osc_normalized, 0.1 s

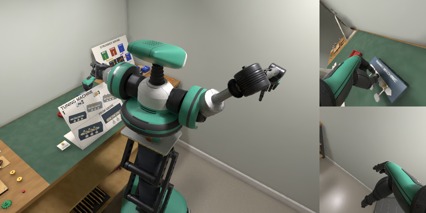R 391 -450 418, 0 0 -100, 100 0 0, 96, tips 15 -12 123, 21 106 124, 4 106 125, -13 107 122, -28 104 102. L 245 759 58, -1 0 -100, 92 -40 -1, 0, tips 16 -37 124, 16 -59 125, 7 -45 62, -10 -43 56, -22 -42 51. Base. Camera -763 -430 1092, 69 37 -62, 50 -86 5

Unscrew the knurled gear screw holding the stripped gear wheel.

[0.000, 0.000, 0.000, 0.000, 0.000, 0.000, -1.00, 0.000, 0.000, 0.000, 0.000, 0.000, 0.000, 0.000, 0.000, 0.000, 0.000, 0.000, 0.000, 0.000, 0.000, 0.000, 0.005, 0.000, 0.000, 0.000, -0.002, -0.057, 1.00, -0.006, 0.044, 0.019, -0.006, -0.044, 0.019, 0.000, 0.000, 0.000, 0.000, 0.000, 0.000, 0.000, 0.000, 0.000, 0.000, 0.000, 0.000]
